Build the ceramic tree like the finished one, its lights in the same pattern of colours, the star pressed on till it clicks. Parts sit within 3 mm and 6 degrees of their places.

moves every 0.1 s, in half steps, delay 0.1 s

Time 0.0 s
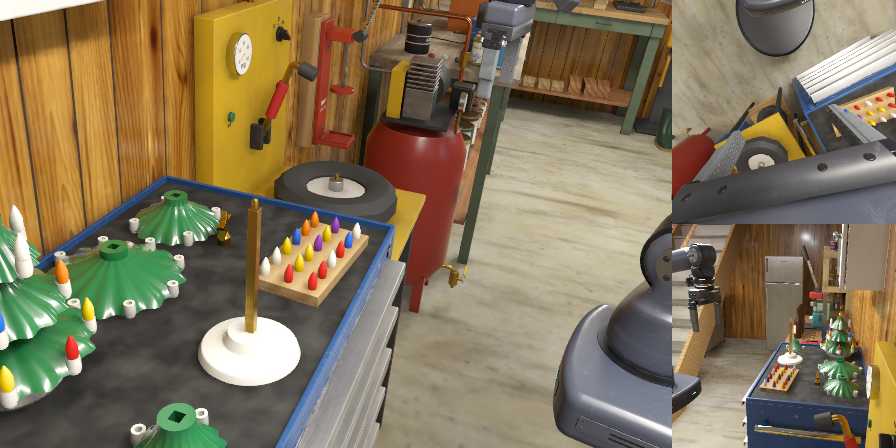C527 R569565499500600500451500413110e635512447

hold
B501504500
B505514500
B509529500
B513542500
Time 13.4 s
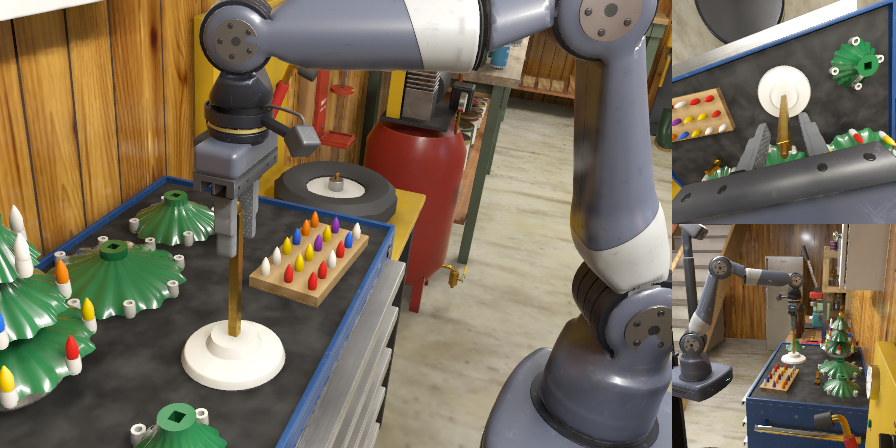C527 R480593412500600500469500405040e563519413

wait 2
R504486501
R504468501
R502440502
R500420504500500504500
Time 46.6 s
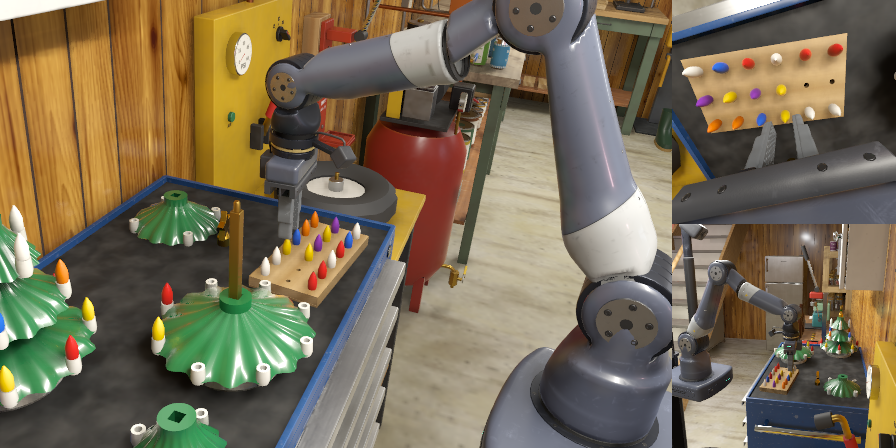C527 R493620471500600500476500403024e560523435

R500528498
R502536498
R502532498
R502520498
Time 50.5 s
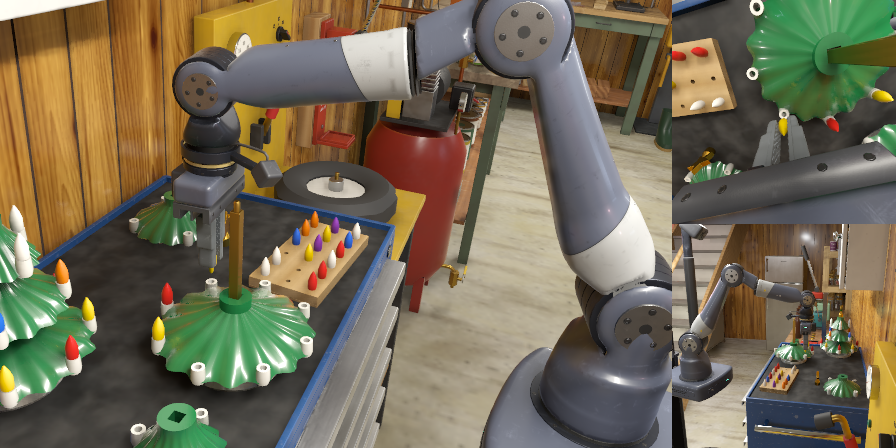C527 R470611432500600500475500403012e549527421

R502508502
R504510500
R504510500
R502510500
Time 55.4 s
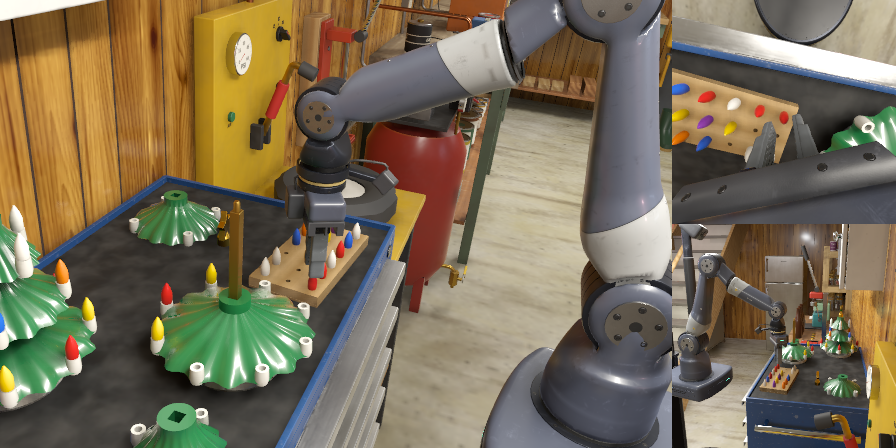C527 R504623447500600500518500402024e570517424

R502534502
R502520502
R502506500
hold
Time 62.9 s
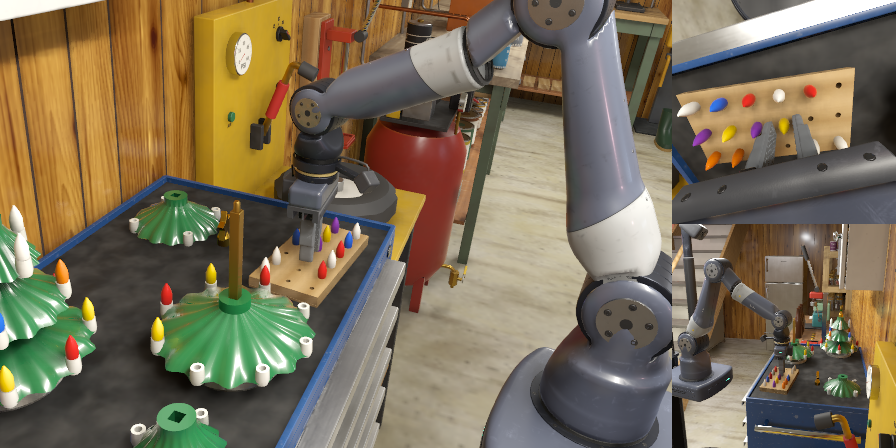C527 R502627466500600500475500403024e564521433

hold
R502500500500500500484
hold
hold
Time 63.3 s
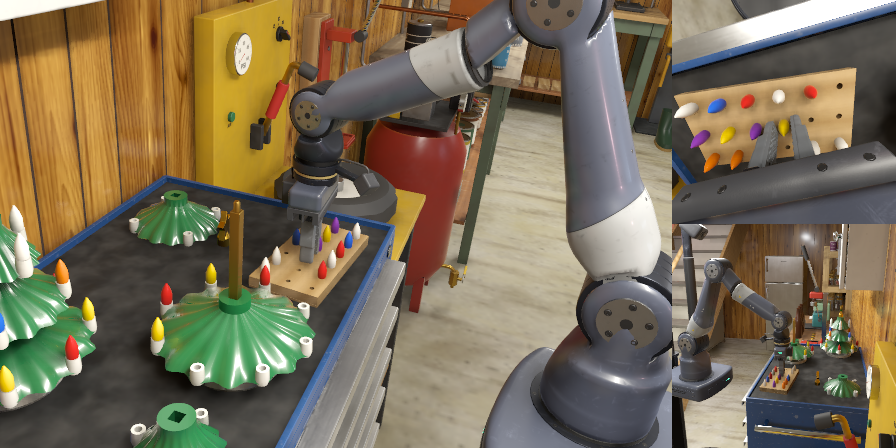C527 R502627466500600500475500403015e564521433

R502498500
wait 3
R502486500
R501470496
R501452476
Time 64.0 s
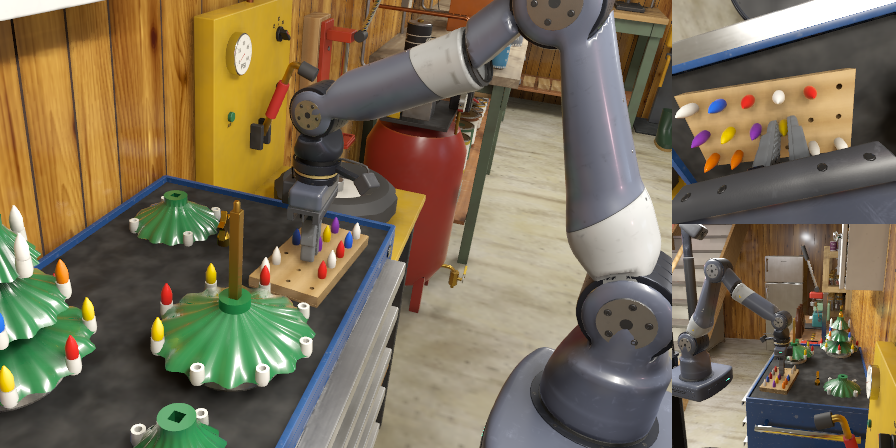C527 R502626466500600500475500403012e564521433

R500442450
R498440420
R497446398
R498456385500500500500
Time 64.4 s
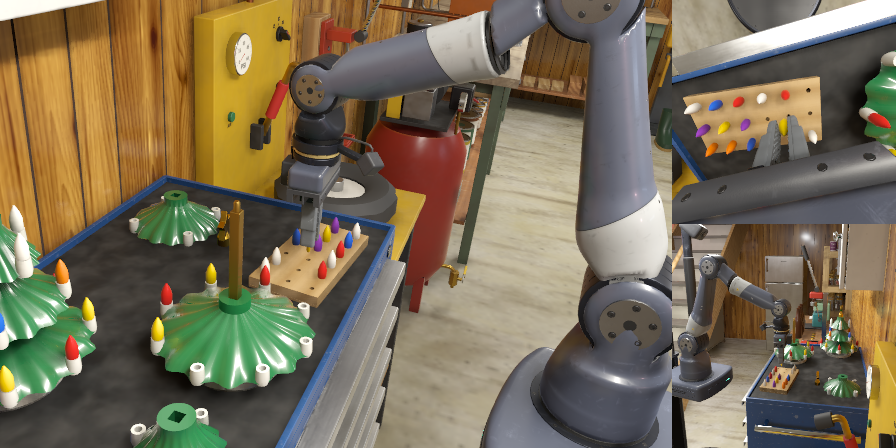C527 R501613453500600500475500403012e572516424

R499468381
R502486387
R504504403
R502516435
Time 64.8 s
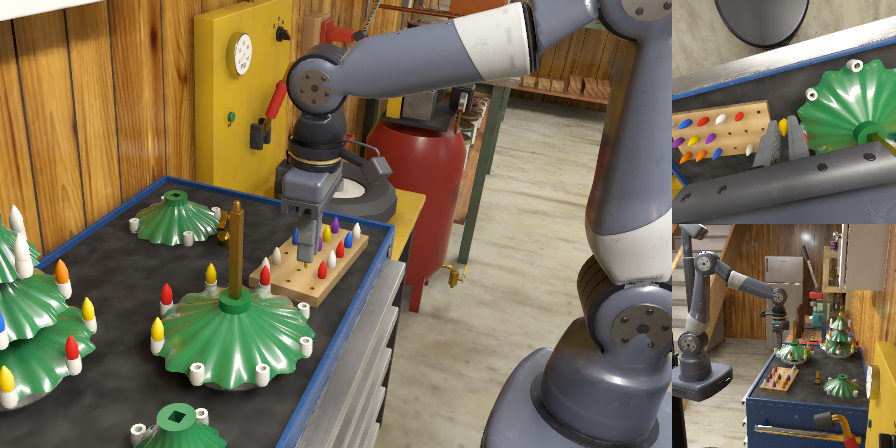C527 R501608429500600501475501403012e577514416

R502520469
R501514490
hold
hold
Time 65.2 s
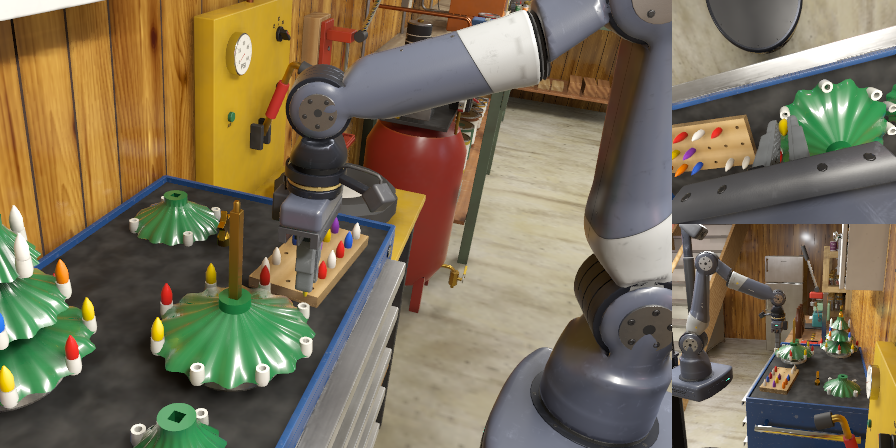C527 R501611422500600500475500403012e576515416

hold
R502502502
R502506502
R502510500
R502510500
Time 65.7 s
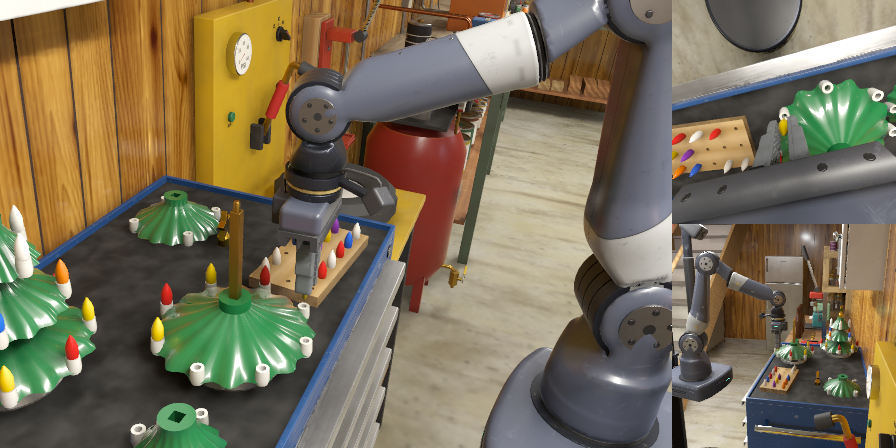C527 R501613422500600500475500403012e576515416

R502510500
R500510502
R500512502
R502512502
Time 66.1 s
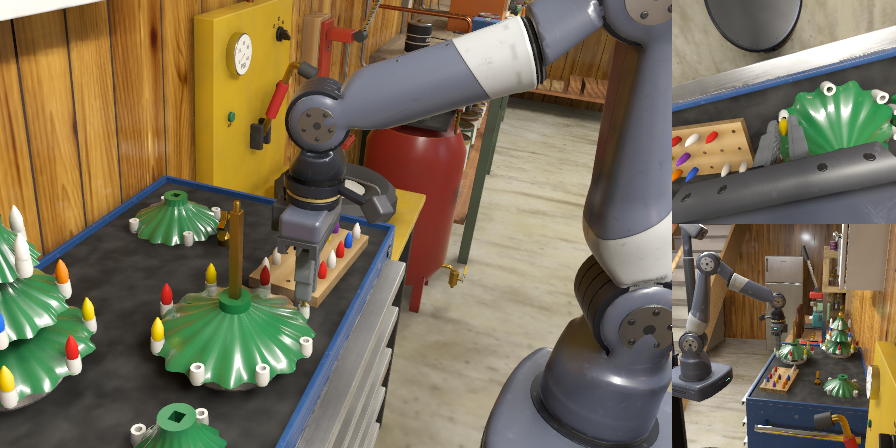C527 R501615422500600500475500403012e574515416

R502510500
R502512500
R502514502
R502514502
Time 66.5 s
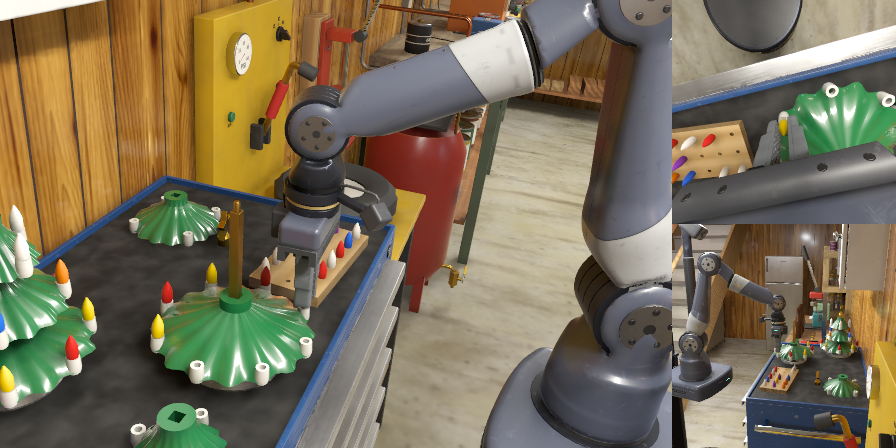C527 R501617422500600500475500403012e574515416

R502514502
R502512502
R502512502
hold
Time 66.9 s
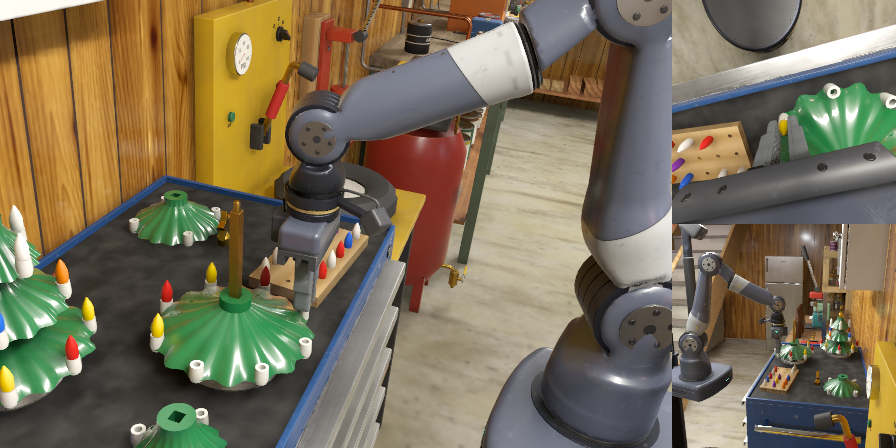C527 R501618422499600500475500403012e573516416

hold
R502504502
R502496500500500498510
R502496500500500500509
R502496502
hold
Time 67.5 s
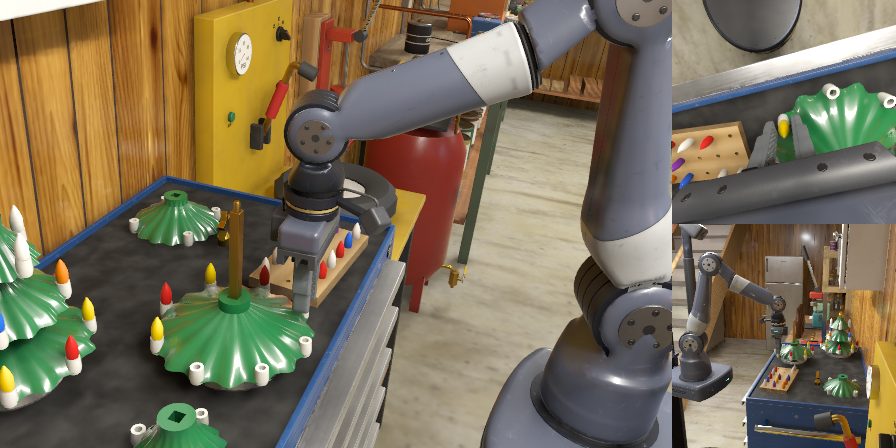C527 R501618422500600500475500403022e573516416

hold
hold
R500486500
R500470502
R503452510
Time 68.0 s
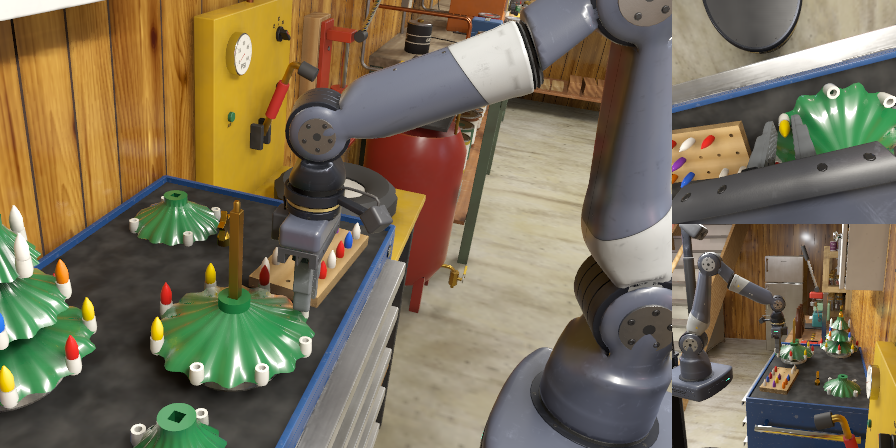C527 R501616422499600500475500403021e575515416

R507442523
R511456553
R514486583500500498503
R516512601
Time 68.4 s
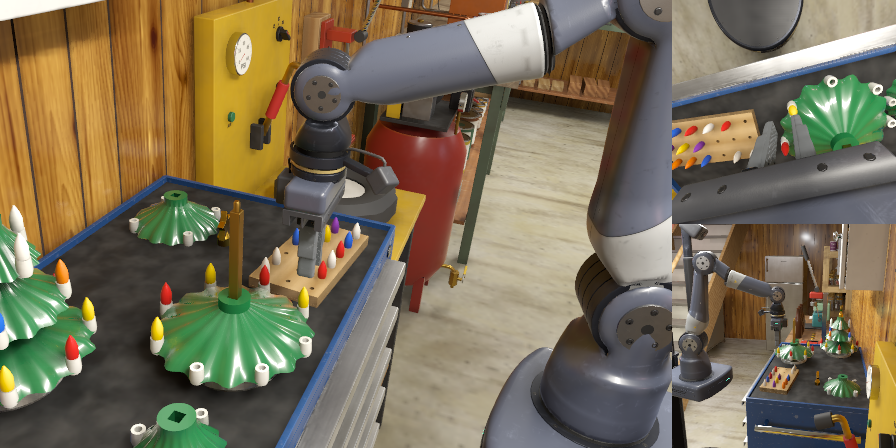C527 R502607427499600500475500403021e579514417

R519532606
R522544594
R519548574
R512542545
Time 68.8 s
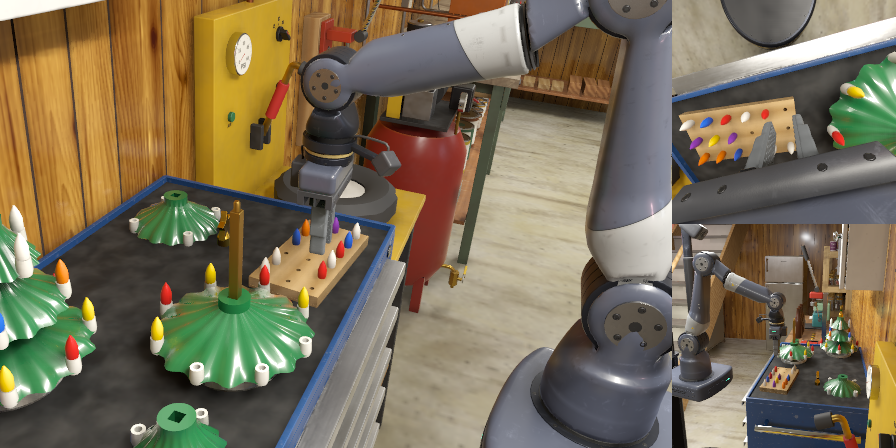C527 R506614450500600499475499403024e575516424

R505532522
R503516506
R502504502
hold
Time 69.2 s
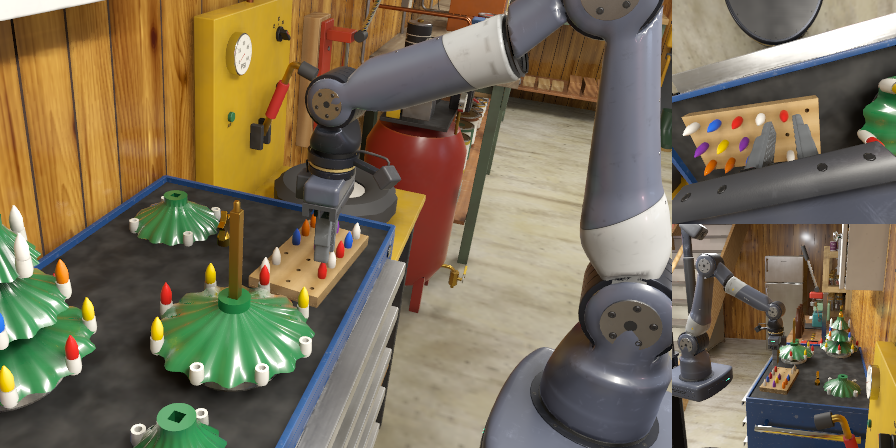C527 R507619455500600500475500403024e573516426

hold
R500514500
R500530500
R502536500
R502534500
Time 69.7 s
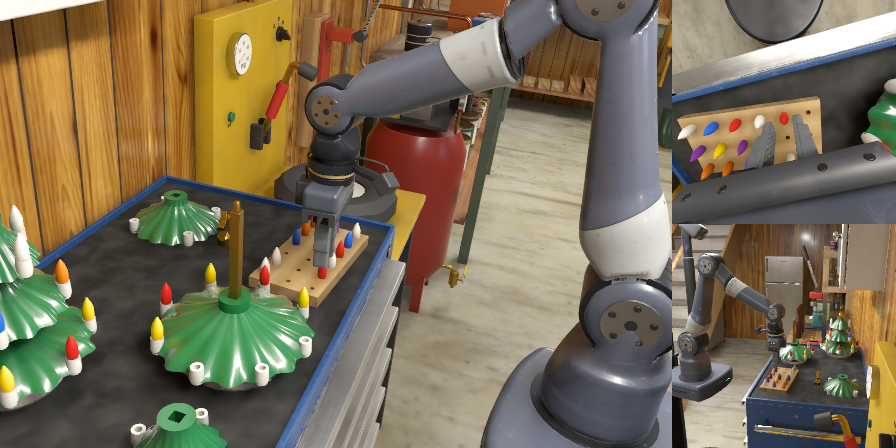C527 R507622455500600500475500403024e571517426

R502520500
hold
hold
R502498502500500500483
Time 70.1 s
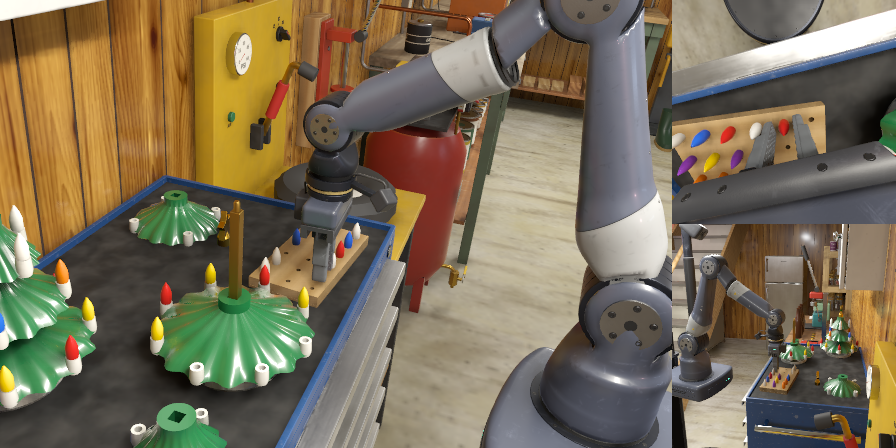C527 R507627455500600500475500403024e569518427

hold
hold
hold
hold
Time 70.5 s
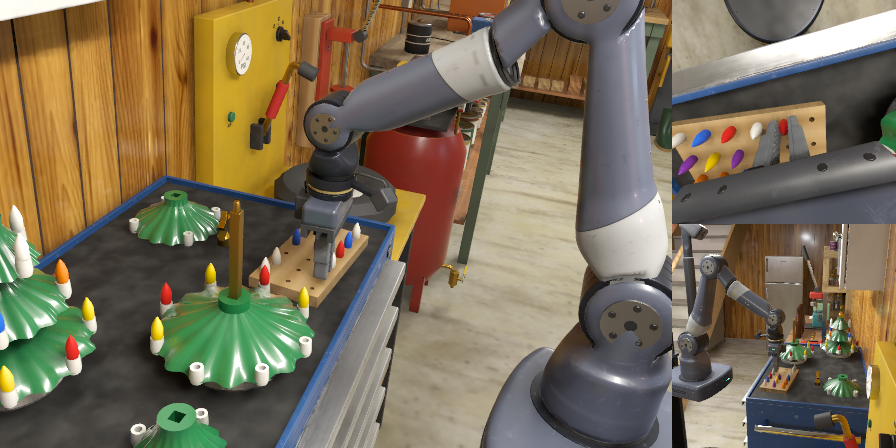C527 R507627455500600500475500403012e569518427

hold
R502488500
R501472496
R504452481
R505438461
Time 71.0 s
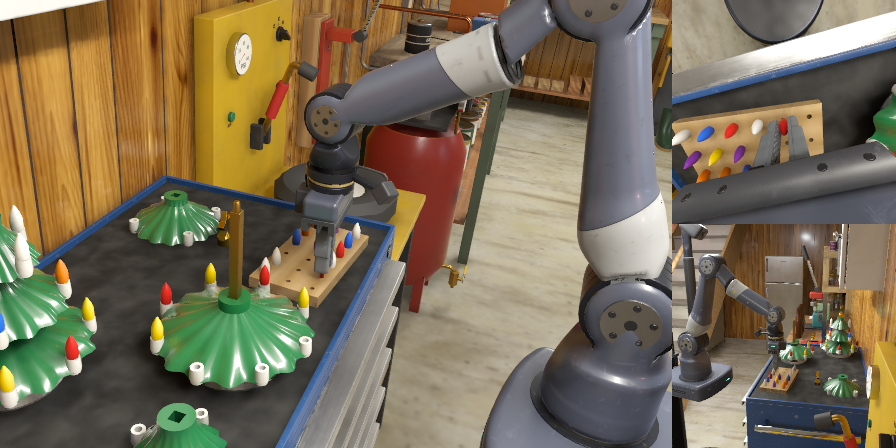C527 R507623454500600500475500403012e570517426

R508438433
R509444406
R507454392
R500464389
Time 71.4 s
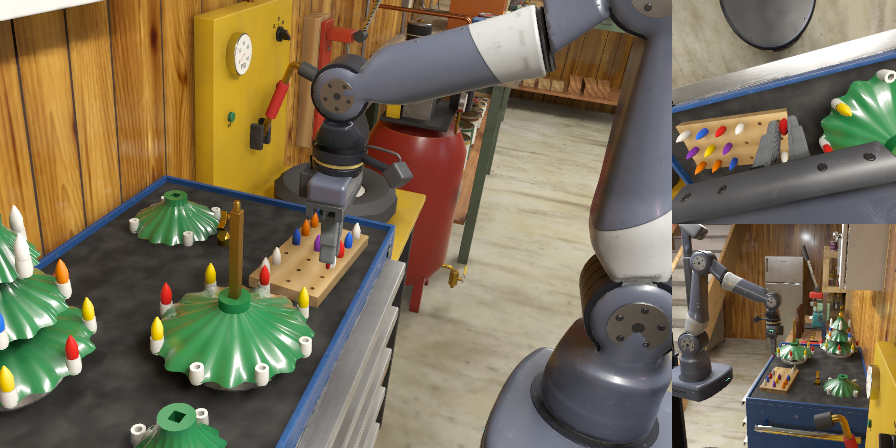C527 R509610435500600501475501403012e582513418

R490478386
R480492388
R474506400
R476516418
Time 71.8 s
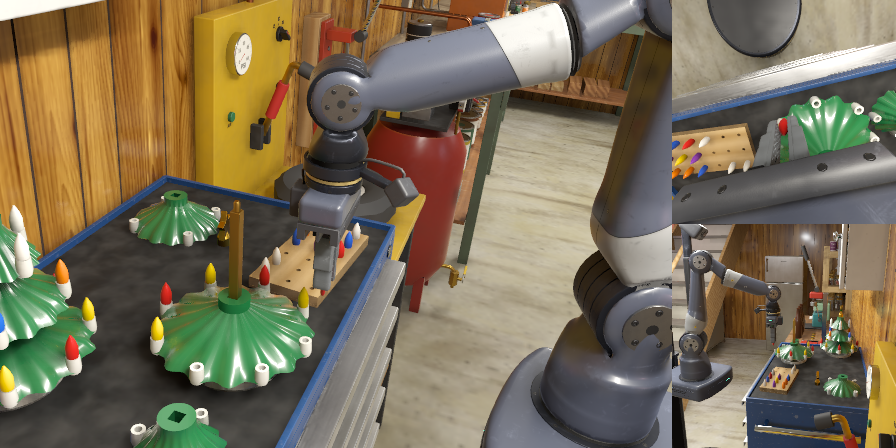C527 R505607412500600501475501403012e581513413

R483522448
R493522477
R499514494
R500506500
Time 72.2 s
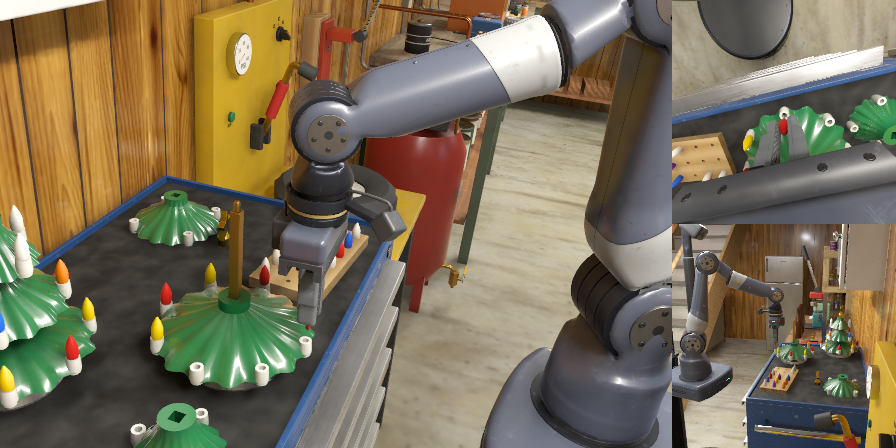C527 R503611404500600500475500403012e577514412

hold
hold
hold
R500504502
R500508502
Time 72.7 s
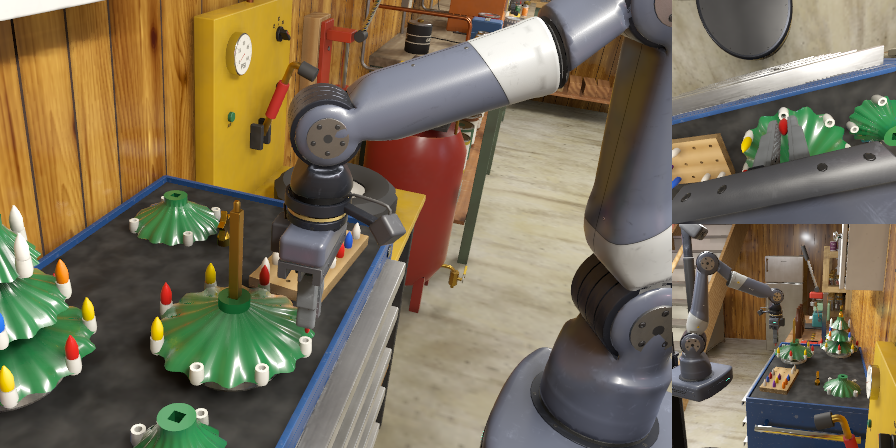C527 R502612404500600500475500403012e577515412

R500510502
R500510502
R500510502
R502510502
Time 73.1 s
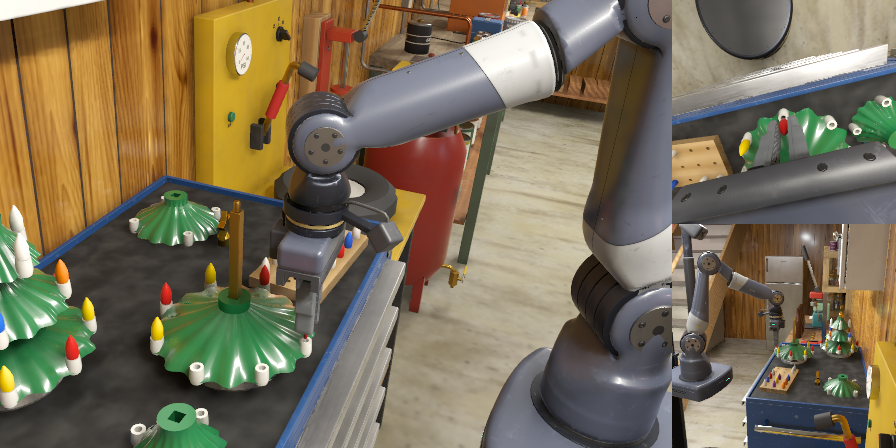C527 R502614404500600500475500403012e576515411

R502512502
R502512502
R502512502
R500512502
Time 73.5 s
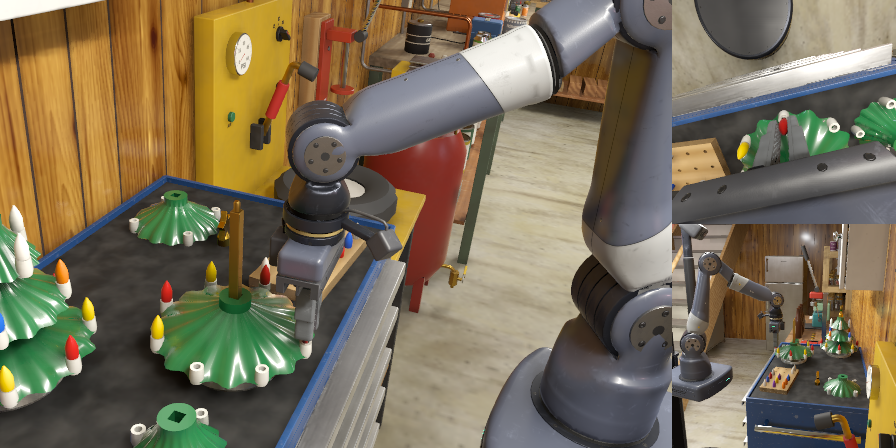C527 R502616404500600500475500403012e575515411

R500514502
R500516502
R500518502
R500516502
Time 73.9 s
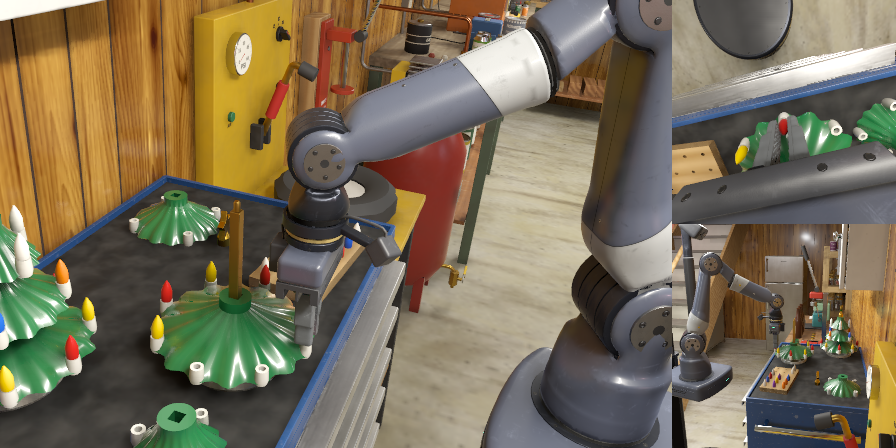C527 R502618404500600500475500403012e574515411

hold
hold
R500504502
R500496502500500500510
R500494502500500500509
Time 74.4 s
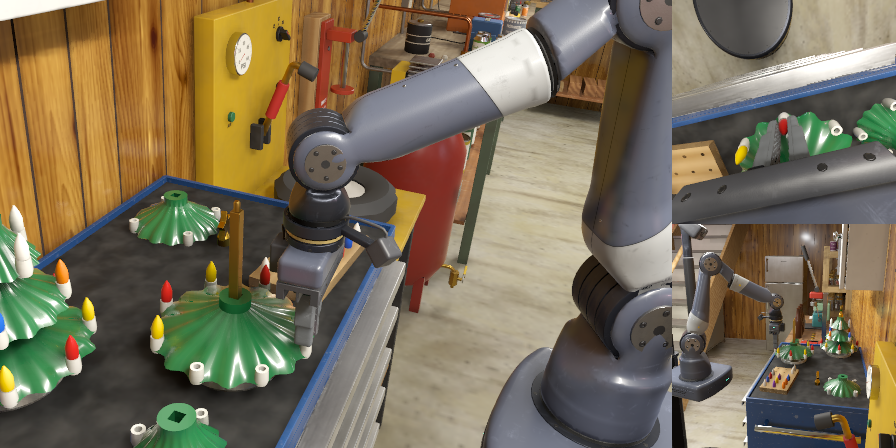C527 R502618404500600500475500403012e574515411

hold
R502498500
hold
hold
hold
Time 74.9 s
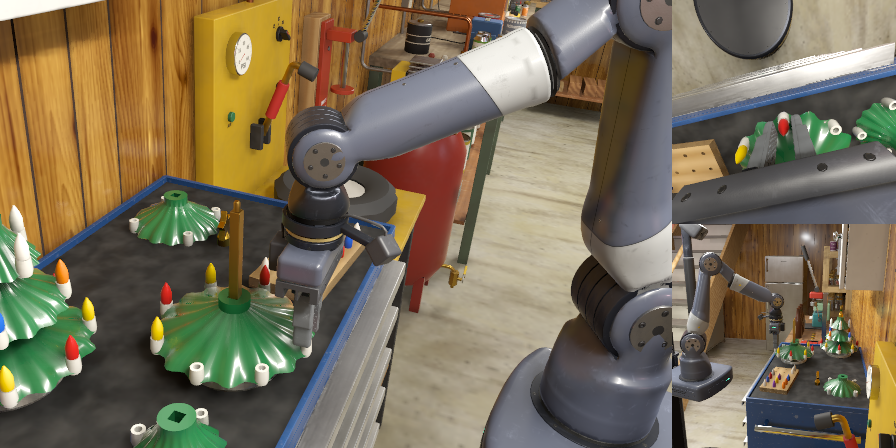C527 R502617404500600500475500403021e574515411

R502486502
R502468504
R504446516
R506432532
R508444567
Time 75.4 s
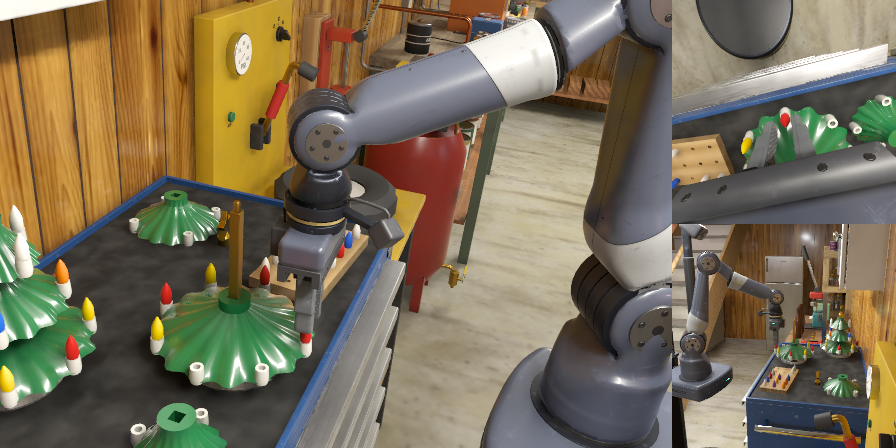C527 R502609406500600500475500403021e579514412

R512466599
R515492619
R517510621500500500503
R515520625
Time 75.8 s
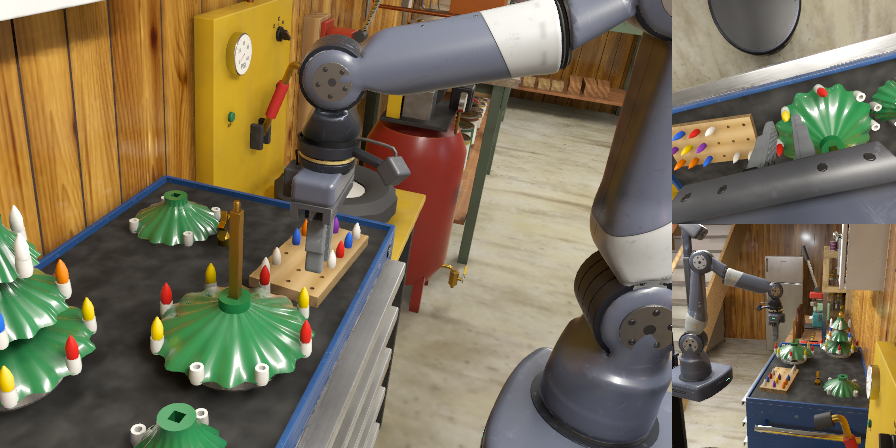C527 R504603424500600500475500403021e582513416

R515522623
R511522624
R511522624
R509524624
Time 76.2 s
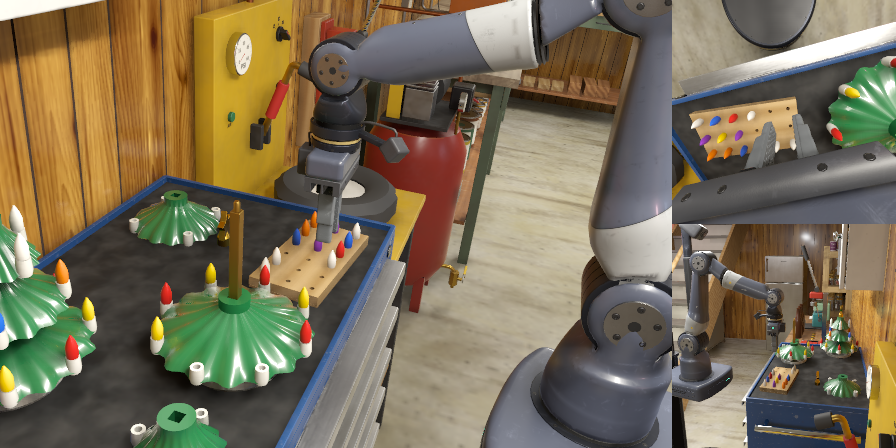C527 R508608453500600499475499403024e577515424

R507528622
R503534608
R503540590
R503538556
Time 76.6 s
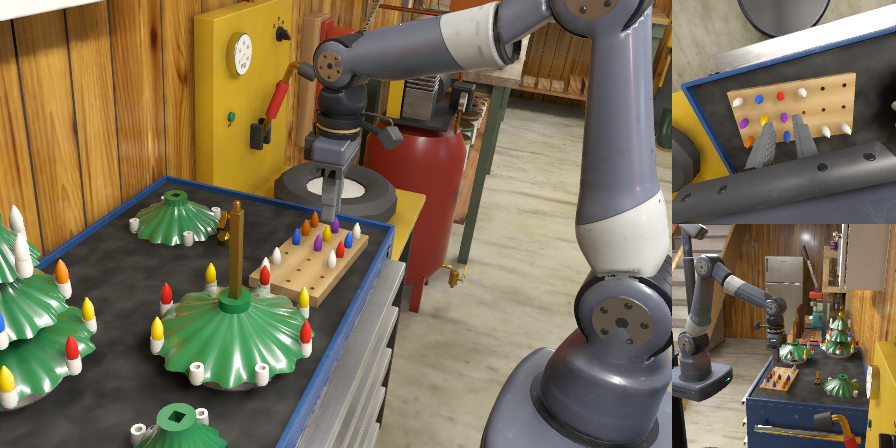C527 R509614477500600499475499403024e570519435

R503532524
R501518506
hold
hold
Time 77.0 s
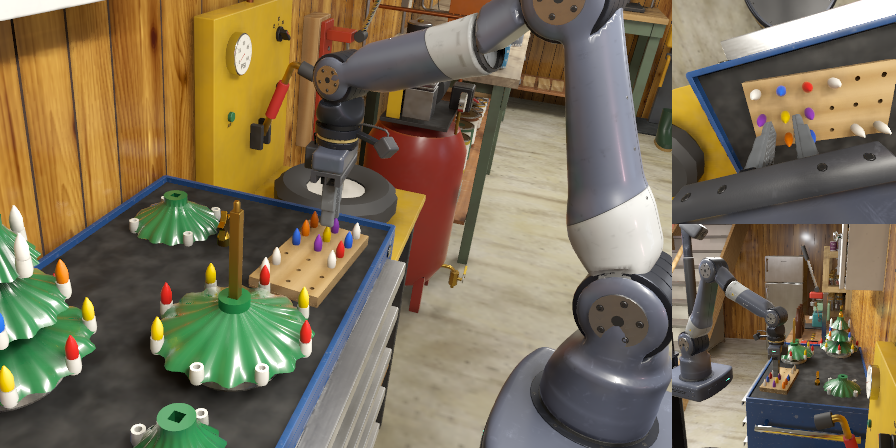C527 R509620483500600500475500403024e568521438

hold
R500512498
R500528498
R500536498
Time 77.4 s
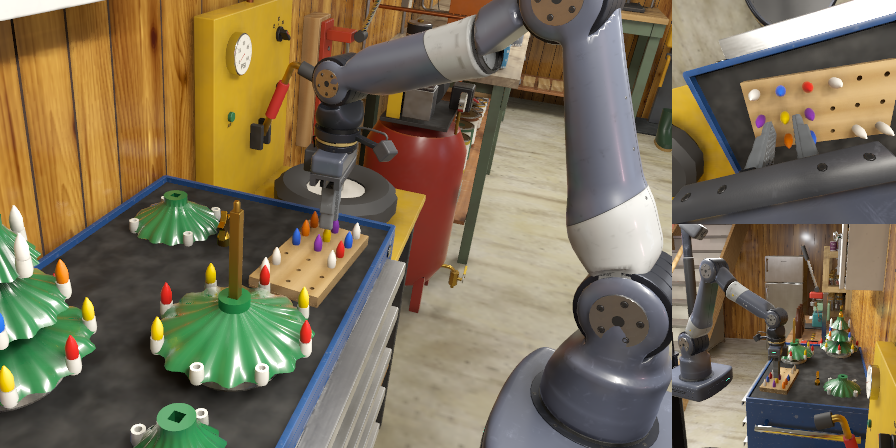C527 R509623483500600500475500403024e567521438

R500532498
R502518498
R502506500
hold
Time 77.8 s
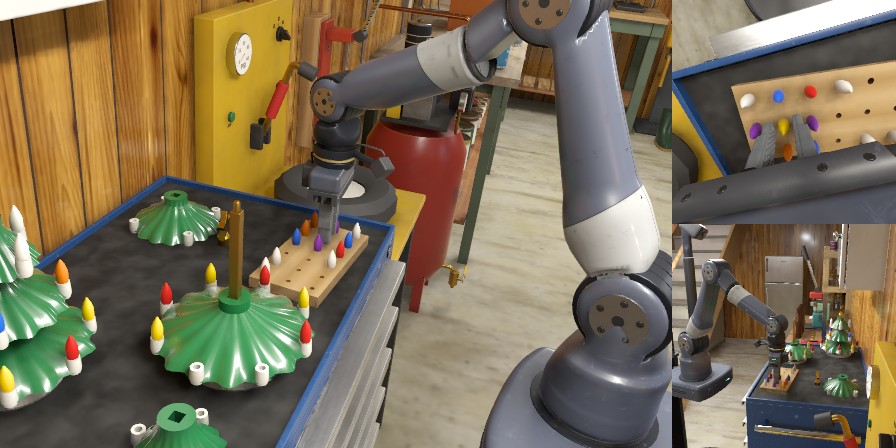C527 R509627482500600500475500403024e565522440

R502498500500500500483
R502498500
hold
hold
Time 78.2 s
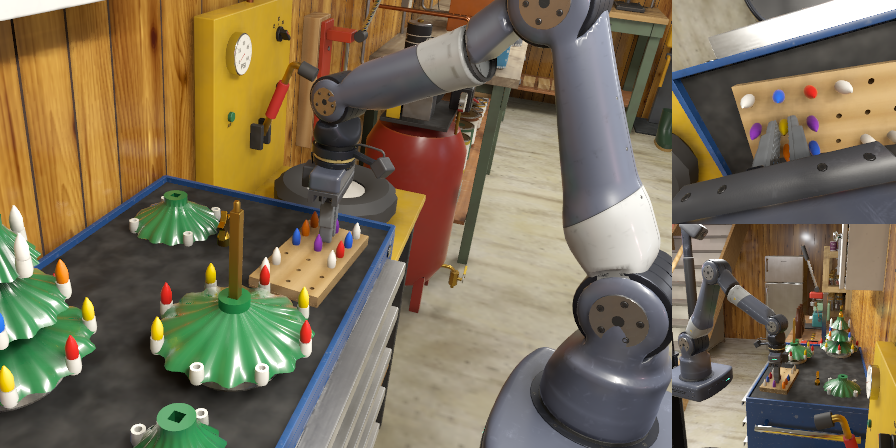C527 R509627482500600500475500403013e565522440

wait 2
R502486500
R501468496
R503448473
R506434447
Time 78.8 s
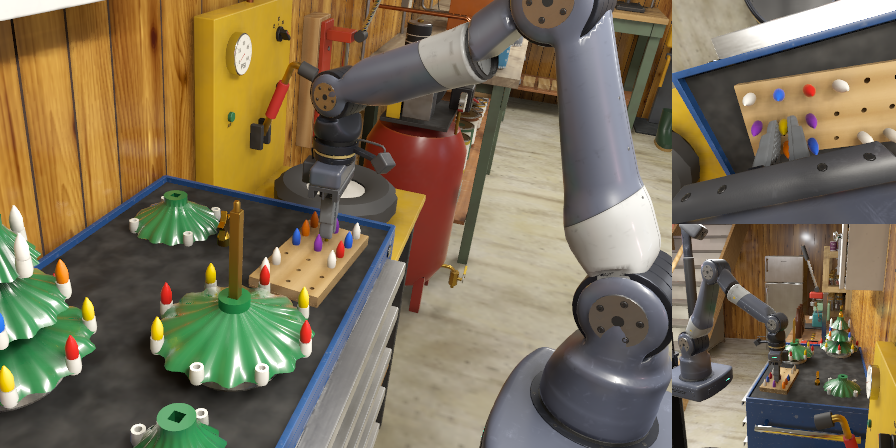C527 R509623481500600500475500403012e568520437

R508434416
R511440394
R510450384
R509456380
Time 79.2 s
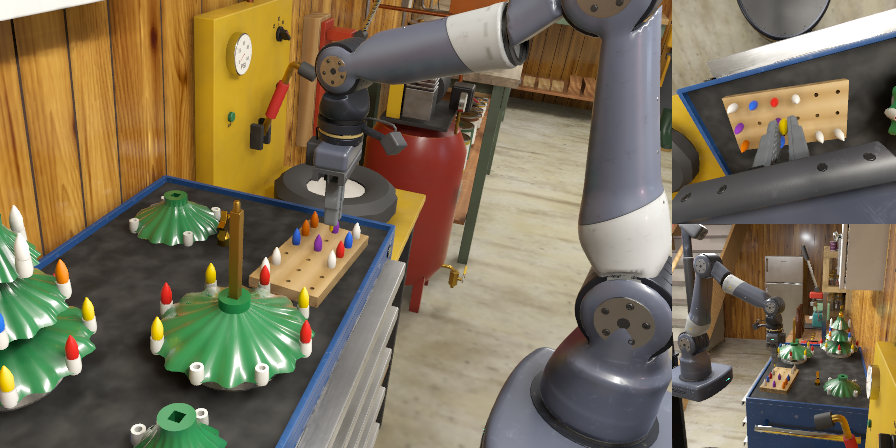C527 R510610463500600501475501403012e579515424

R505462378
R499466377
R489472376
R479480376
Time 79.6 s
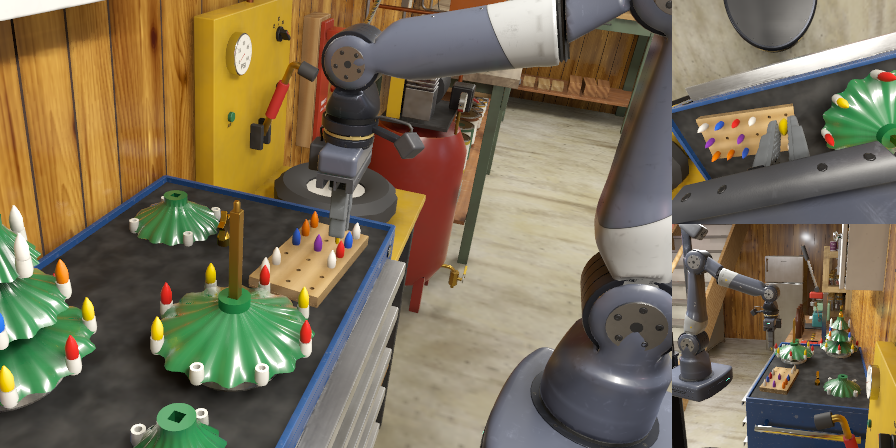C527 R510602437500600501475501403012e587513416

R465492379
R455502381
R446512386
R440522391
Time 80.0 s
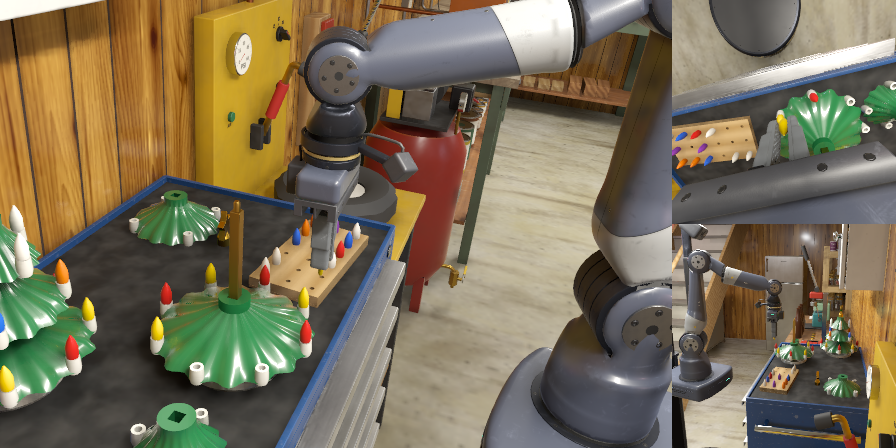C527 R502600411500600501475501403012e580514413

R444534406
R454544423
R472542453
R487534479
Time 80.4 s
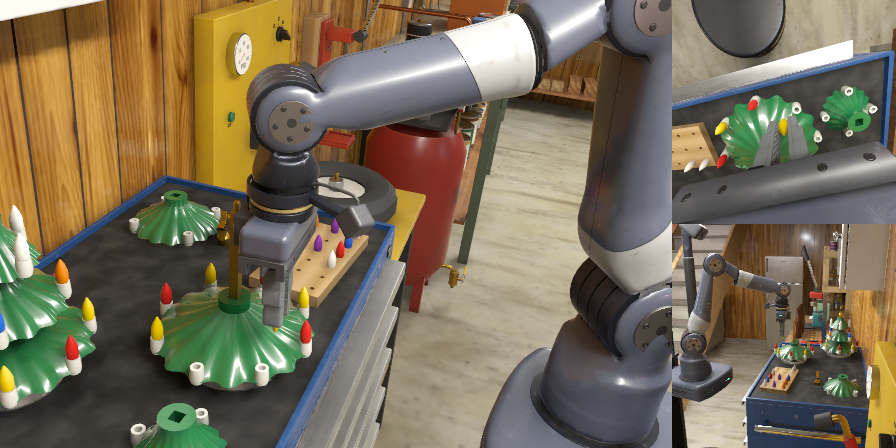C527 R492607394501600500475501403012e569517408

R498520496
hold
hold
hold
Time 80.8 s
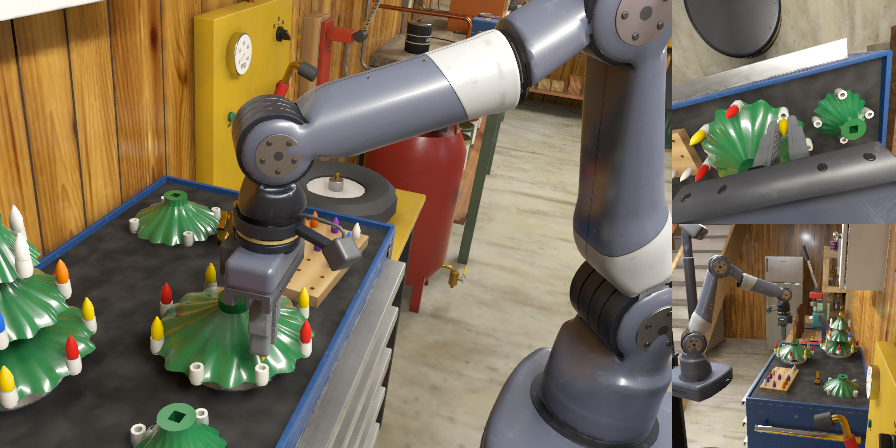C527 R491612391500600500475500403012e566518407

R502500502
R500506502
R500510504
R502510504
R502510502
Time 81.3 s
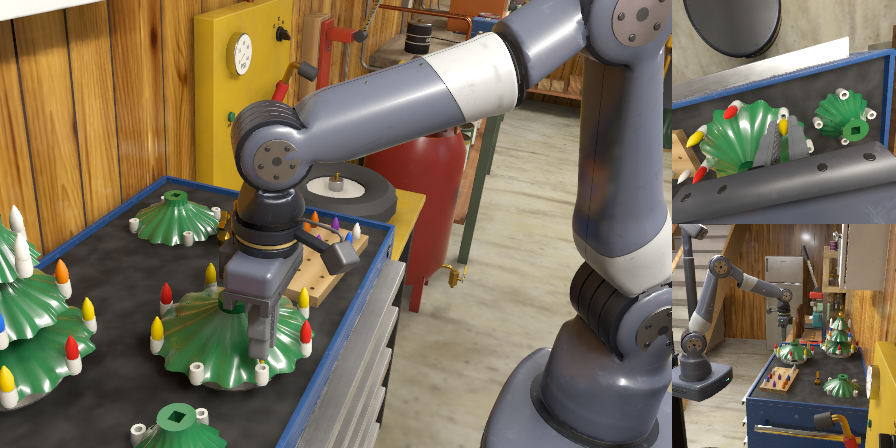C527 R490613391500600500475500403012e565519407

R502510502
R502510502
R502510502
R502512502
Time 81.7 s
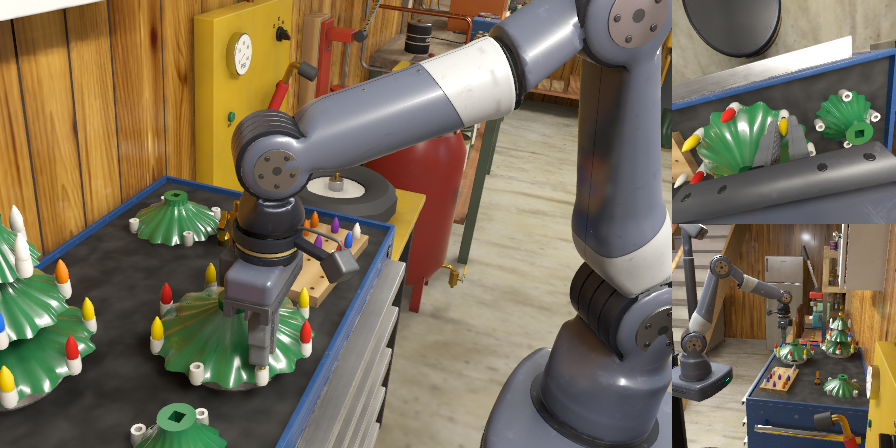C527 R491615391500600500475500403012e565519407

R502512502
R502512502
R502514502
R500516502
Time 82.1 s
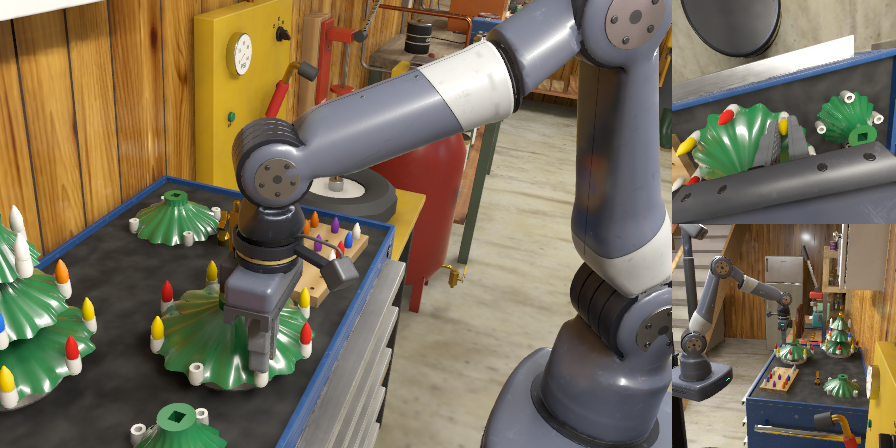C527 R491618391500600500475500403012e564519406

R500514502
hold
R502512502
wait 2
R502504502
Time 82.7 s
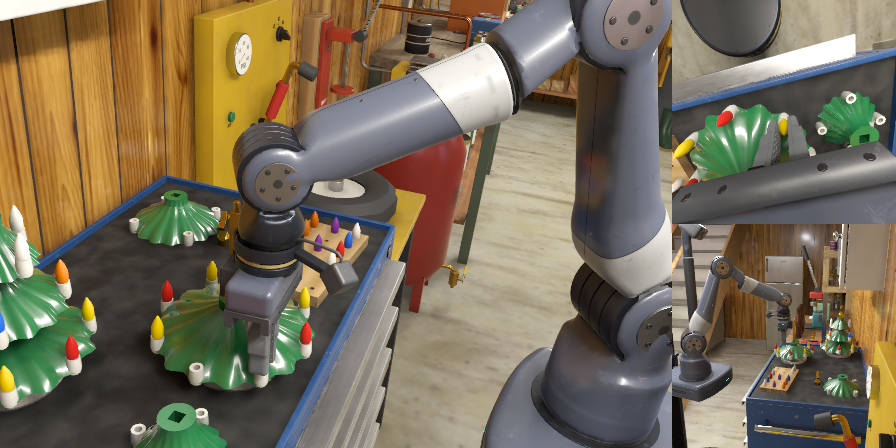C527 R491618391500600500475500403012e563519406

R502498502500500500510
R502496502500500500509
hold
hold
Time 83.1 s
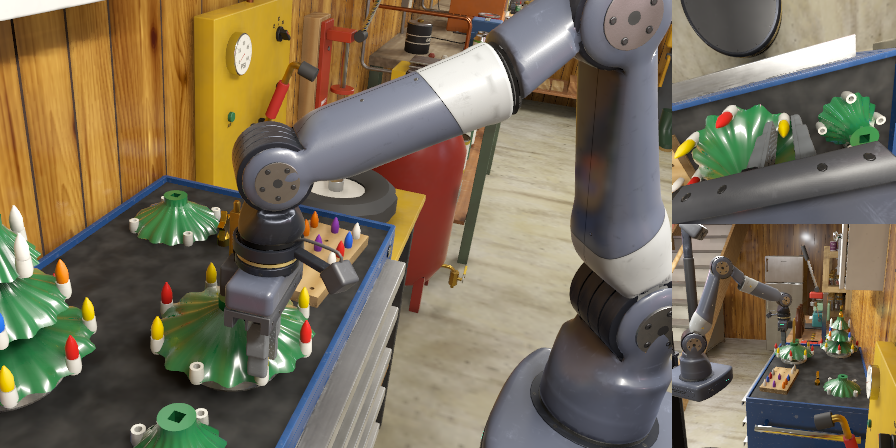C527 R491618391500600500475500403021e564519406

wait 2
R500486502
R502468504
R507444511500496500500
R517430524500492500500
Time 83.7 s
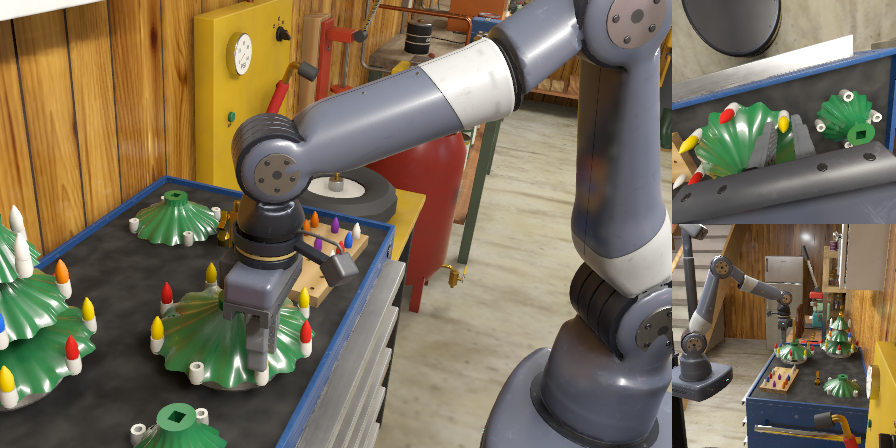C527 R491614392500600500475500403021e567518407

R536438550500486500500
R554460576500484500500
R562484593500484500500
R563502601500484500500
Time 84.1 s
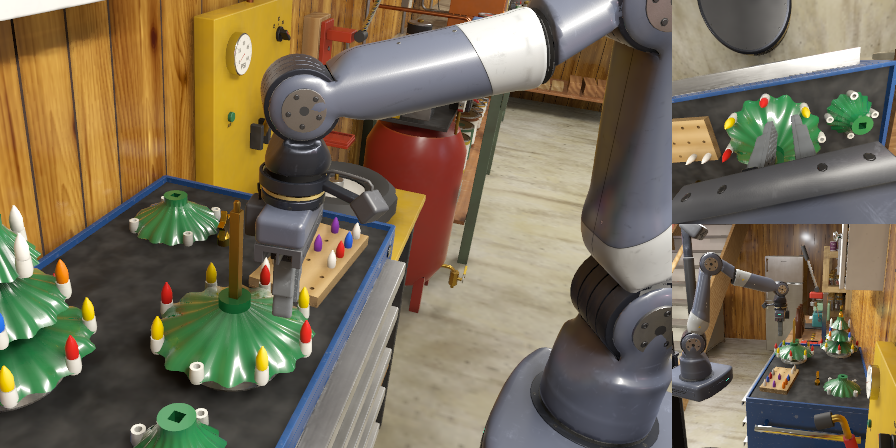C527 R499603404499600500485500401021e580514412

R557512606500484498500
R547516605500484498503
R538518612502482500500
R528518615502482500500
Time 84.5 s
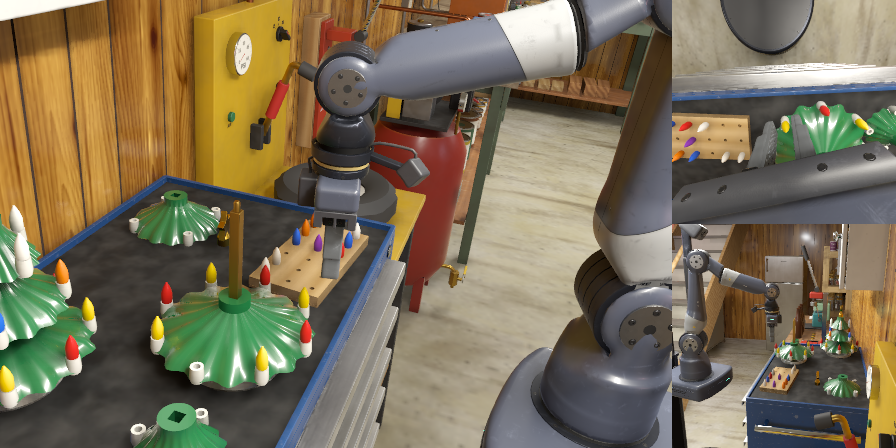C527 R509605423500600499496499400024e586513415

R518518617502484500500
R510520618502484500500
R506524616502482500500
R504528614502480500500
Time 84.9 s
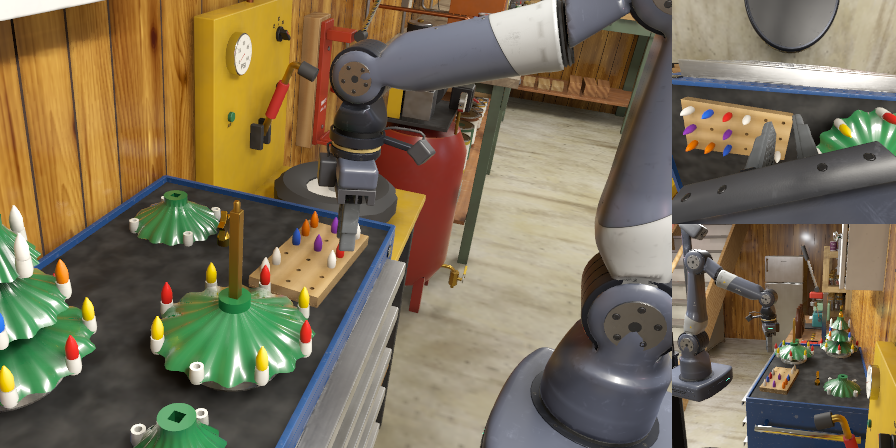C527 R514608447500600499509499400024e584513420

R502536598502480500500
R501540576502482500500
R502536546502488500500
R501528522500492500500
